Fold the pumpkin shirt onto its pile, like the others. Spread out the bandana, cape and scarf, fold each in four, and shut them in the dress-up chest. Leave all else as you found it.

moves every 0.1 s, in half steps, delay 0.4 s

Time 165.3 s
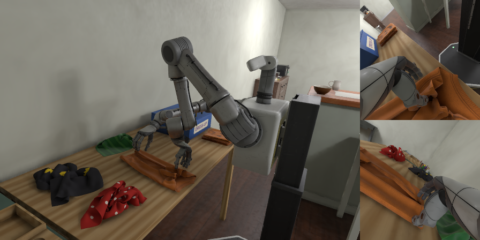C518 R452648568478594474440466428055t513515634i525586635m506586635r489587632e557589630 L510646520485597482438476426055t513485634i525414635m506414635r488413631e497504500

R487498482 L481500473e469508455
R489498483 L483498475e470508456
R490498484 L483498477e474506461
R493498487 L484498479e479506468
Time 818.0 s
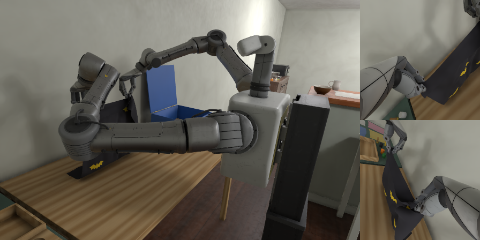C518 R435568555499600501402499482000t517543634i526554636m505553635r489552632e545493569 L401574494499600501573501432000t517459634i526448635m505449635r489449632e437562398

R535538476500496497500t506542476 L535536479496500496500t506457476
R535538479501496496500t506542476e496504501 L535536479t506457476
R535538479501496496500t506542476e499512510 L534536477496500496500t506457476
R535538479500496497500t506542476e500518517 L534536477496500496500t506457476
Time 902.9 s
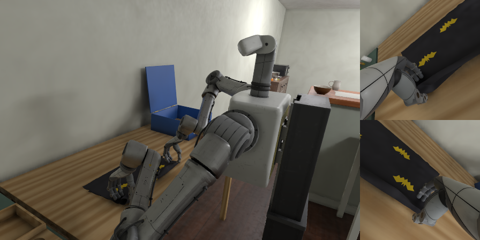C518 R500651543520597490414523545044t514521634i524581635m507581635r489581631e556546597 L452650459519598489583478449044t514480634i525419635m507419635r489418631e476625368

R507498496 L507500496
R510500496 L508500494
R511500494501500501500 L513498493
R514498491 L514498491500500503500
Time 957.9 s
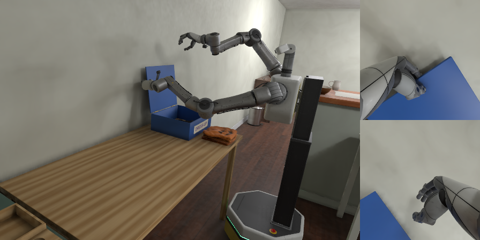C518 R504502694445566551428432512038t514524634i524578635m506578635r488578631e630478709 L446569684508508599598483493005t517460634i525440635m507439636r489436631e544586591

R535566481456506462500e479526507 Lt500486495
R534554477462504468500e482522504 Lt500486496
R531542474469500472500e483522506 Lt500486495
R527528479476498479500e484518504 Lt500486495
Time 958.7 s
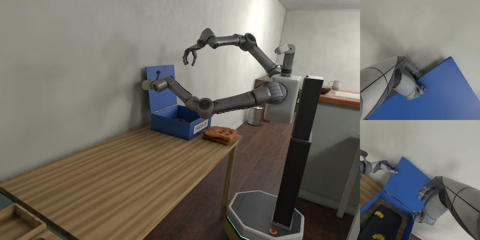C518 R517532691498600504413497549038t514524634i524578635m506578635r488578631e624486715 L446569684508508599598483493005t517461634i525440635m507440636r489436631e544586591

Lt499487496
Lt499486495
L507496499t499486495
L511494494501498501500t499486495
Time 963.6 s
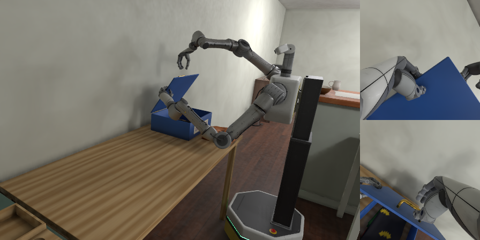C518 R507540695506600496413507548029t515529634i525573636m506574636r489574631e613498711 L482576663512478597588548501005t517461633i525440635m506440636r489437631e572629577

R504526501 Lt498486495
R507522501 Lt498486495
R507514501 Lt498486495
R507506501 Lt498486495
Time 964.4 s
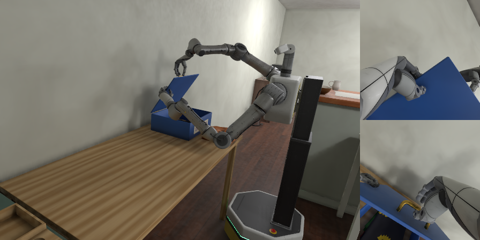C518 R502552697507600496413508549029t515528634i525573636m506574636r489574631e609504712 L482576663512478597588548501005t517461633i525440635m506440636r489437631e572629577

Lt497486496
R508496500 Lt497486496
R511494500 Lt497486495
R510494501 Lt497486495
Lt497486495
Lt497486495
Lt497486495
R506500500 Lt497486495
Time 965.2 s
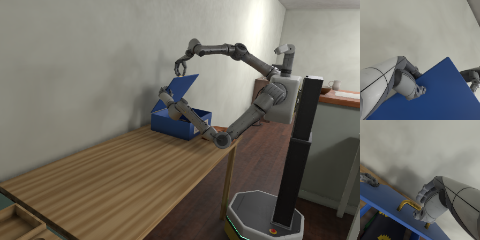C518 R503552697507600496413508549029t515528634i525573636m506574636r489574631e610504712 L482576663512478597588548501005t517461634i524440635m506440636r489437631e572629577

R506504500500498500500 Lt497486495
R506508500 Lt497486495
R506510500 Lt497486495
R506512500 Lt497486495
R506512500500500500500 Lt497486495
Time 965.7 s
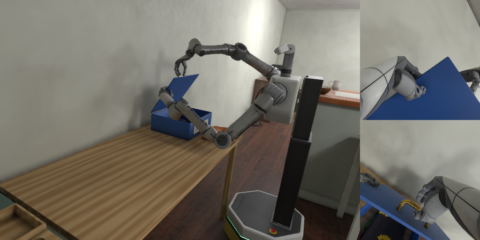C518 R503552697507600496413508549029t515528634i525573636m506574636r489574631e610504712 L482576663512478597588548501005t517461633i524440635m506440636r489437631e572629577

R506508500 Lt497486496
R506506500 Lt497486496
R506504500 Lt496486495
Lt496486495
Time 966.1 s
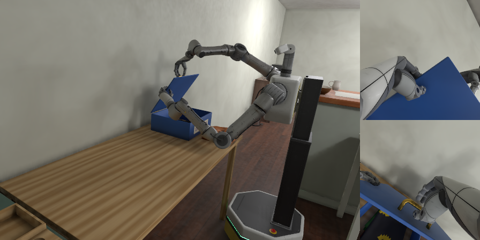C518 R503555697508600496413509548029t515528634i525573636m506574636r489574631e609505713 L482576663512478597588548501005t517461633i524441635m506440636r489437631e572629577

Lt496486495
R507496501 Lt496486495
Rt500501500i500498500m500498500r500499500 Lt496486495
Rt501505500i500494500m500495500r500496500 Lt496486495
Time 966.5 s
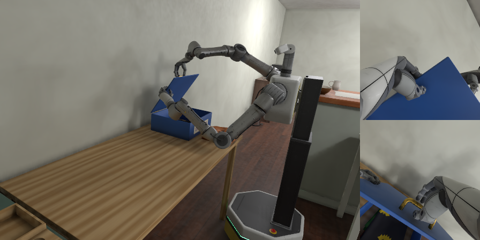C518 R503557697508600496413509548029t515528634i525573636m506574636r489574631e609506713 L482576663512478597588548501005t517461634i524440635m506440636r489437631e572629577

R508496503i500494500m500494500r500495500 Lt496486495
Rt501505500i500494500m500494500r500495500 Lt496486495
Rt501504500i500494499m500494499r500495500 Lt496486495
R507496499t501504500i500494499m500494499r500495500 Lt496486495
Rt501504500i500494500m500495500r500495500 Lt496486495
R508496500t500499500m500496500r500495500 Lt496486495
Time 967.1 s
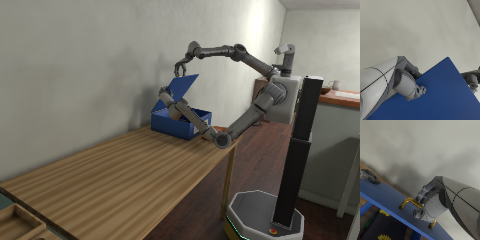C518 R503557697508600496413509548021t516532634i525568636m506569636r489570631e609506713 L482576663512478597588548501005t517461633i524441635m506440636r489437631e572629577

Ri500495500m500495500r500495500 Lt496486495
Ri500495500m500495500r500495500 Lt496486495
Ri500499500m500495500r500495500 Lt496486495
Rt501509498i499495498m500499499r500494500 Lt496486495
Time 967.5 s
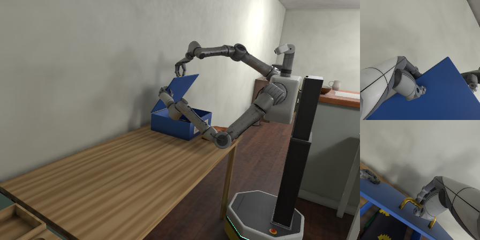C518 R503556697508600496413509548010t516536634i525561635m506562635r489564631e609506713 L482576663512478597588548501005t517461633i524441635m506440636r489437631e572629577

Rt502520494i498490495m500497497r500497499 Lt495486495i499508497
Rt503528489i497485493m500494496r500494498 Lt495486495
Rt503526489m499493496r500493497 Lt495486495r500502499
Rt502526489i497485493m499493496 Lt495486496
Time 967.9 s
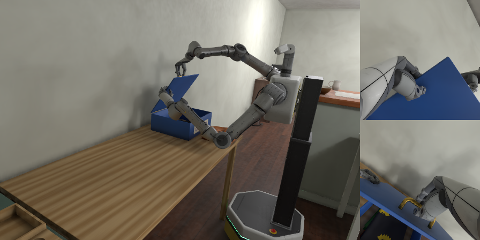C518 R503556697508600496413509548007t516534634i525558636m506557636r489559632e609506714 L482576663512478597588548501005t517461633i524441635m506440635r489437631e572629577

Rt502525490 Lt495486496i498509497
Rt502524490m500493497r501493497 Lt495486496
Rt502525490 Lt495486495
Rt502525490 L507492501500500500500t495486495
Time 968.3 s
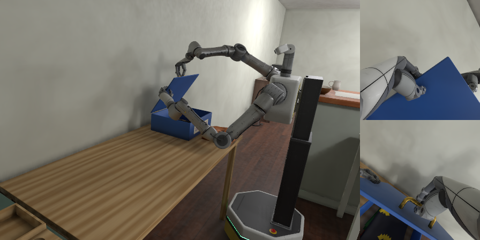C518 R503557697508600496413509548001t517539633i525556635m507557634r488557632e609506714 L482576663512478597588548501005t517461633i525440635m506440636r489437631e572629577

Rt502525490m500495497 Lt495486495
Rt502525490 Lt495486495
Rt502524490 Lt495486495m500503499
Rt502524490r500493497 Lt495486495
Rt502524490 L507492501500500500500t495486495
Rt502524490 Lt495486495
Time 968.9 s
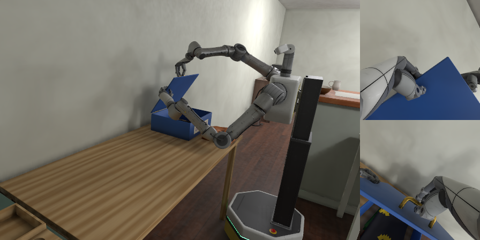C518 R503557697508600496413509548000t517540633i527556635m507556634r489557632e609506714 L482576663512478597588548501005t517461634i524441635m506440636r489437631e572629577

Rt502524490 Lt495486495r501501500
Rt502524490m499495498r500492496 Lt495486495
R508494500t502524490i494485493 L507496501t495487496i499508497r500501500
Rt502524490 Lt498494498i500503498m500501499
Rt501523490 Lt500501500i500501500m500500499r499500500
Rt501523491i501484494m500495498 Li500499500m500499500r500499500
Rt501522491 Lt500501500
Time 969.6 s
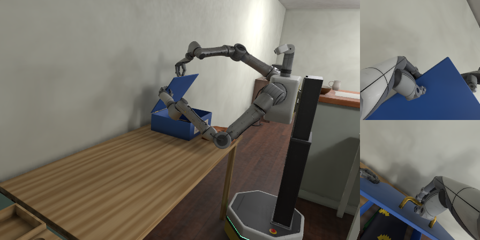C518 R503557697508600496413509548000t517540633i527556635m507556634r489557632e609506714 L482575663512478597588548500005t517461633i524441635m506440636r489437631e572629577

Rt500522491i499484493 Lt500501500i500499500m500499500r500498500
Rt500522491i492484492m500497498r501492496 L504498501t500502500i500498500m500498500r500498500
Rt500522491 Lt499506500i500493500m500494500r500494500
Rt500522491 Lt498509500i500490500m500489500r500491500
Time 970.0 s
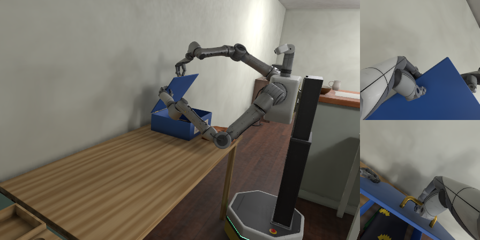C518 R503557697508600496413509548000t517542633i522556635m506555634r488557632e609506714 L482575663512478597588548501008t516463634i524439635m506439636r489437631e572629577

Rt500522491i496483493m500496499 Lt498511500i500488500m500487499r500488500
Rt500522491 Lt498511500i500488500m500488499r500488500
Rt500522491i495483492 Lt498511500i500488500m500489500r500488500
Rt500523491i490483492m499498499 Lt498512500i500489500m500489500r500489500
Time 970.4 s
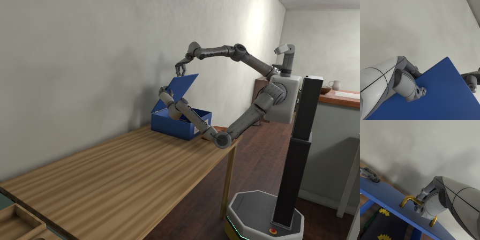C518 R503558697508600496413509548000t517543633i525555635m506554634r489556631e609506714 L482575663512477597588548501013t516466634i524436635m506436636r489434631e572629577

Rt500523491 Lt499508500i501492500
Rt500522491 Lt499503500r500497500
Rt500522490i494482491
Rt499522490
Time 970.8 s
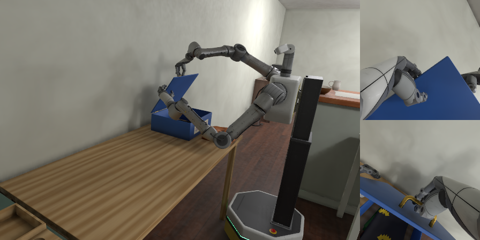C518 R503558697508600496413509548000t517542633i528555635m507553634r489555631e609506714 L482576663512478597588548501042t514479634i524421635m506421635r489418631e572629577

Rt499522490
Rt499521491
Rt499521491
Rt499521491
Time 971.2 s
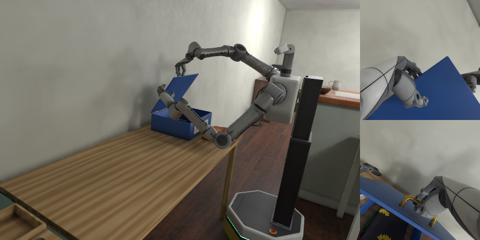C518 R503558697508600496413509548000t517543633i527555635m506553634r489556631e609506714 L482575663512478597588548501057t513486634i525413635m506413635r489412631e572629577

Rt499521491
Rt498521491
Rt498521491 L501496496
Rt498521491 L497498489500502500500
Rt498521491 L490498476
Rt498521491i497482492 L486496463
Rt497521491 L480494455499500499500
Rt497521491i497481492 L476492451
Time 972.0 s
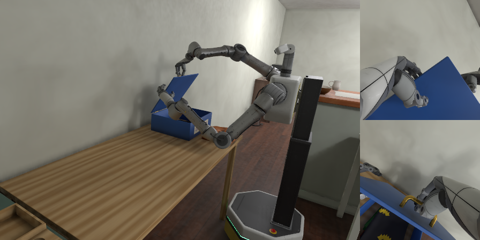C518 R503558697508600496413509548000t517543633i524555635m506553634r489556631e609506714 L482576663512478597588548501057t513486634i525413635m506413635r489412631e572629577

Rt497521491 L477488449499498496500
Rt497521491i497480491 L477484449497496492500
Rt497522491 L479476448496494490500e483472449
Rt496522491 L479470451494494489500
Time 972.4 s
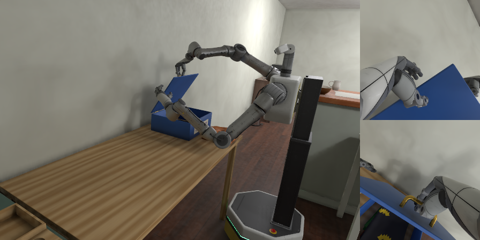C518 R503558697508600496413509548000t517543633i524556636m506553634r489556631e609506714 L478576656512478597588547500057t513486634i525413635m506413635r489412631e571628576

Rt496522491 L480468452494494486500
Rt496522491 L481466453494492483500
Rt496522491 L486462455491490480500
Rt496522491 L488458458491490477500
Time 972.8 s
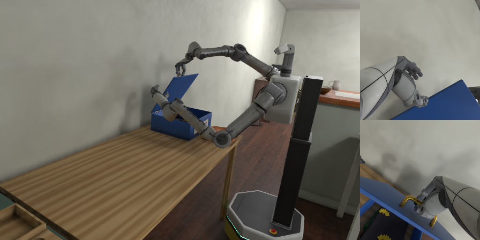C518 R503558697508600496413509548000t517543633i524556636m506553634r489556631e609506714 L472574645509479597590543501057t513486634i525413635m506413635r489412631e569624568

Rt496522491 L497456475493492482500e471328373
Rt495522491 L501464476493494484500e470288388
Rt495522491 L500474463493492484500e485318427
Rt495522491 L501474467494492486500e496376465
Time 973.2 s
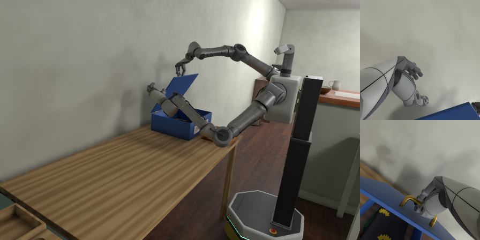C518 R503557697508600496413509548000t517543633i524556636m506553634r489556631e609506714 L467568636502483599595531504057t513486634i525413635m506413635r489412631e566613550

Rt495522491 L501474479494494489500e497414486
Rt495522491 L503480486496496493500e497446494
Rt494522491
Rt494522491m500499500
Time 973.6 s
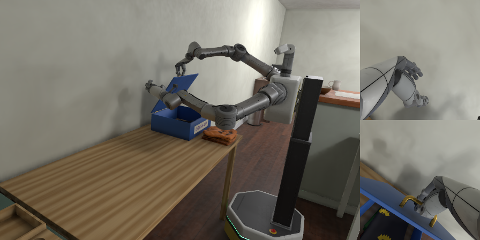C518 R503557697508600496413509548000t517543633i524556636m506553634r489556631e609506714 L465561629495488599598519508057t513486634i525413635m506413635r489412631e562575527

Rt494521491
Rt494522490
Rt494522491
Rt494522491 L507494501
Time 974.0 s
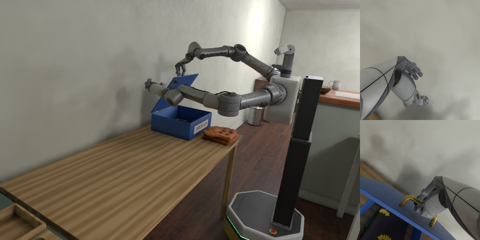C518 R503558697508600496413509548000t517543633i524556636m506553634r489556631e609507714 L464559625490490599598513511057t513486634i525413635m506413635r489412631e562561523

Rt493521491 L508494503
Rt493521491
Rt493521491
Rt493521491
Rt493521491
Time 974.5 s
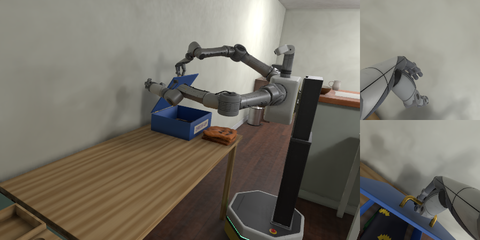C518 R503558697508600496413509548000t517543633i524556636m506553635r489556631e609506714 L464558626491490599599514511057t513486634i525413635m506413635r489412631e562561524

R508488497t492521491
R513488496t492521491
R517490491501500501500t492521491
R523492489503500503500t492521490 L507494501
R527496487501502504500t492521490
R531500486501500504500t492521491
R532504484t491521491e509484508
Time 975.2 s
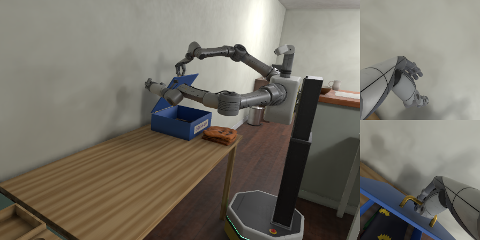C518 R503558697508600496413509548000t517543633i524556636m506553635r489556631e610506714 L464558626491490599599514511057t513486634i525413635m506413635r489412631e562561524

R534506483503500503500t491521491
R535508481t491521491
R538510481501500504500t491521491
R538512481501500504500t491521491
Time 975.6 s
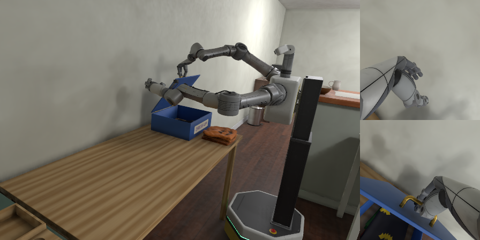C518 R507559695506600497413506549000t517543633i524556636m506553635r489556631e612503717 L464558626491490599599514511057t513486634i525413635m506413635r489412631e562560524

R539516480501500504500t491521491
R539518480501500504500t491521491
R542520480503500506500t491521491
R542522480t491521491
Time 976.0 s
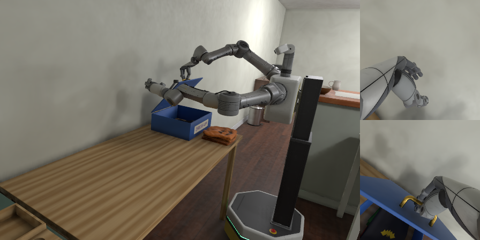C518 R512563692503600498413504549000t517543633i524556636m506553635r489556631e615499720 L464559626491490599599514511057t513486634i525413635m506413635r489412631e562560524

R542526480503500503500t491521491e501496496
R542530480504500504500t491521491
R541530481503500506500t491521491
R540532483501500504500t492521491i497482492m500494496r500494497
